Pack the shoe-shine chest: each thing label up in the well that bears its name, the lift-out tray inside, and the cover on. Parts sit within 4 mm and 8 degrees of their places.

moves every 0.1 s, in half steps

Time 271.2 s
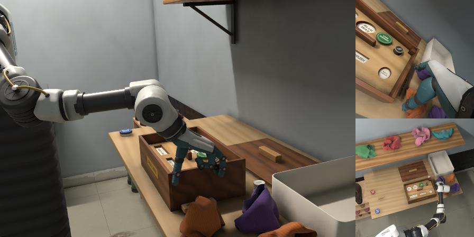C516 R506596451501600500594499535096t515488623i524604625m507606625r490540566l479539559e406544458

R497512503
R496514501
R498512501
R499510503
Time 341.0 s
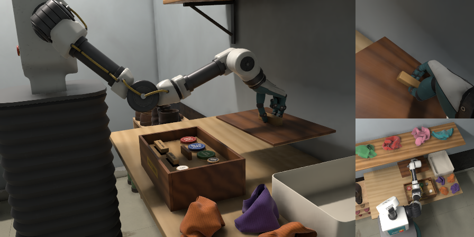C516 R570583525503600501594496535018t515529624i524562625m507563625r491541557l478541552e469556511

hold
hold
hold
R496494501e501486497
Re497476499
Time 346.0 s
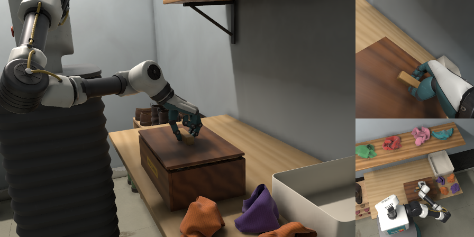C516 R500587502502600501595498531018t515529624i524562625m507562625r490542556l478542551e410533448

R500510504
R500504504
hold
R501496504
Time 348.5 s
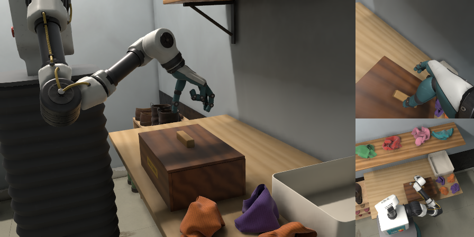C516 R506567513492600498595508531090t515495625i523599625m506599625r490540566l479539559e424547464

hold
hold
hold
hold
hold
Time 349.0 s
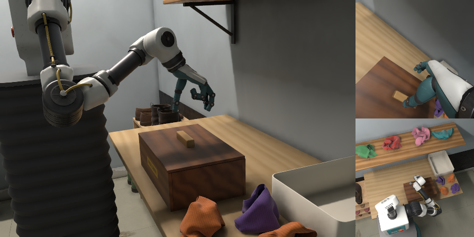C516 R506567512492600498595508531090t515495625i523599625m506599625r490540566l479539559e425548466

hold
R502498506
hold
hold
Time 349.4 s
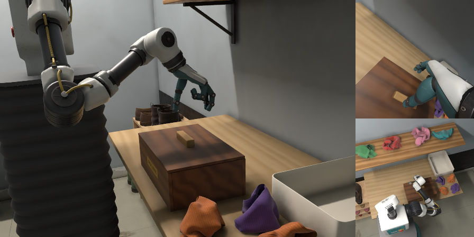C516 R507567513492600498595508531090t515495625i523599625m506599625r490540566l479539559e425549467

hold
B497500500
B487500500
B473500500
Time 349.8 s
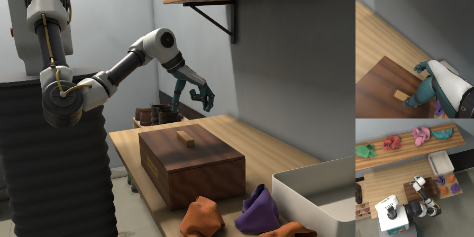C516 R505568512492600498595509531090t515495625i523599625m506599625r490540566l479539559e423549466

B459500500
B448500499
B443500499
B441500499
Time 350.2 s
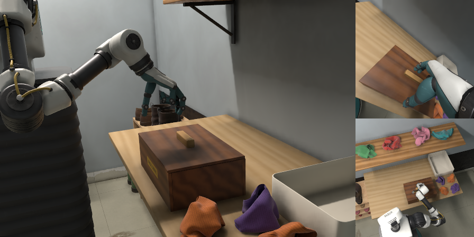C516 R484567505492600498595508531090t515495625i523599625m506599625r490540566l479539559e403548457

B443500499
B449500500
B459500500
B470500499
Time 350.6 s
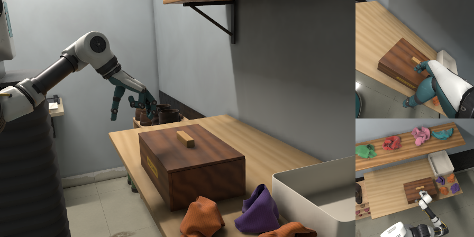C516 R461567497492600498595508531090t515495625i523599625m506599625r490540566l479539559e382549452

B485500499
hold
hold
hold
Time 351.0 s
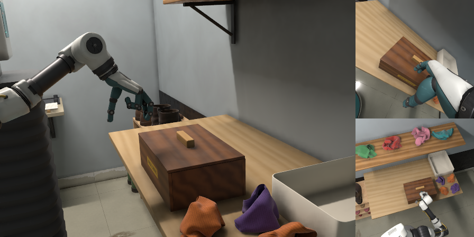C516 R461568496492600498595508531090t515495625i523599625m506599625r490540566l479539559e379550452

hold
hold
hold
hold
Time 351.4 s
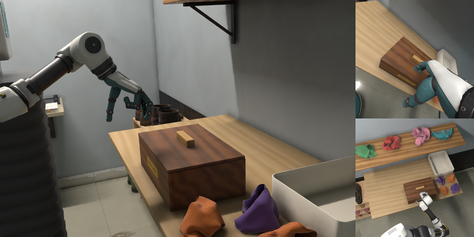C516 R459567496492600498595508531090t515495625i523599625m506599625r490540566l479539559e378549450

hold
hold
hold
hold
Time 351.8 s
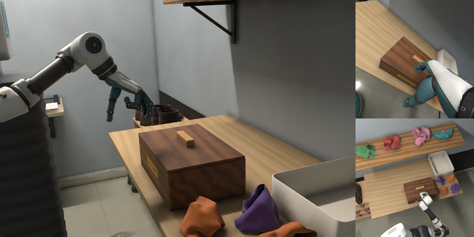C516 R460567496492600498595508531090t515495625i523599625m506599625r490540566l479539559e378549450

hold
hold
hold
hold
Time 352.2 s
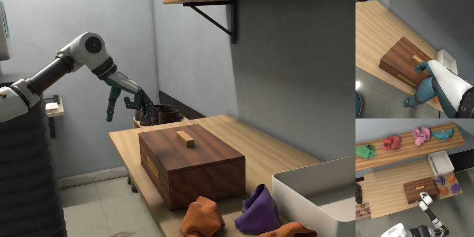C516 R460567496492600498595508531090t515495625i523599625m506599625r490540566l479539559e378549450

hold
hold
hold
hold
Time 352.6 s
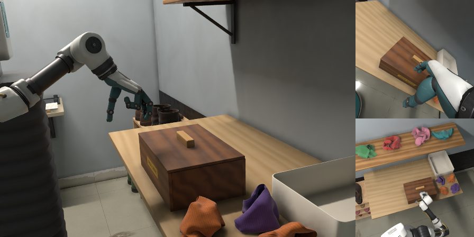C516 R460567496492600498595508531090t515495625i523599625m506599625r490540566l479539559e378549450

done
